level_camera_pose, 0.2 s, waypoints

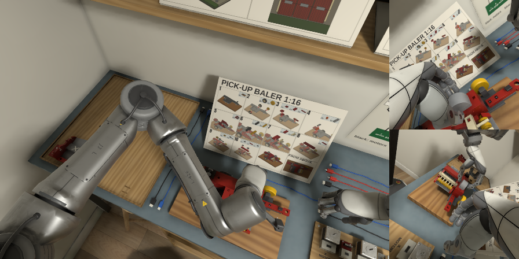R 385 704 154, -1 100 0, -91 -1 41, 40, tips 14 23 134, 25 79 135, 6 79 135, -11 79 131. L 161 715 245, 3 99 10, -42 11 -90, 37, tips 14 -24 134, 25 -77 136, 6 -77 136, -11 -44 69. Base. Camera 852, -2 84 54, 100 2 0
R596676289499600500409499541040t500500500i500500500m500500500r500500500 L540679311503599510458511410037t500500500i500500500m500500500r500500500 B500500500

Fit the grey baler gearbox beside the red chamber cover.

Rt500500499i500500499m500501500 L540678311503599510458511410037i500501500r500500502
